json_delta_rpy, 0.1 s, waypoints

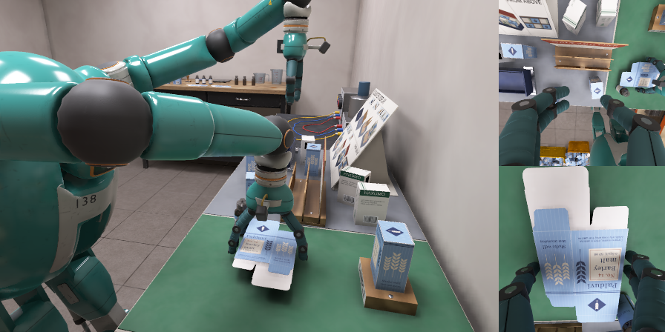R 523 -10 29, 0 -1 -100, -100 -1 0, 125, tips 0 -72 146, 12 70 147, -12 70 147. L 531 272 295, 0 0 -100, 0 -100 0, 45, tips 0 36 146, 12 -26 147, -12 -26 147. Base. Camera 599 -563 411, -19 92 -35, 98 21 1

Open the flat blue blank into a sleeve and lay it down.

{"right": {"position": {"x": -0.2, "y": -0.2, "z": 0.4}, "rotation": {"roll": 0.1, "pitch": 0.7, "yaw": 0.0}, "thumb": {"thumb_x": 0.0, "thumb_y": 0.1, "thumb_z": 0.1}, "index": {"index_x": 0.0, "index_y": 0.1, "index_z": 0.0}, "middle": {"middle_x": 0.0, "middle_y": 0.1, "middle_z": 0.0}}, "left": {"position": {"x": -0.5, "y": 0.2, "z": -0.4}, "grip": 0.29, "thumb": {"thumb_x": 0.0, "thumb_y": -8.7, "thumb_z": 0.0}, "index": {"index_x": 0.0, "index_y": 0.4, "index_z": 0.0}, "middle": {"middle_x": 0.0, "middle_y": 0.5, "middle_z": 0.0}}, "base": {"forward": -0.1, "left": -0.3, "turn_left": 0.0}}
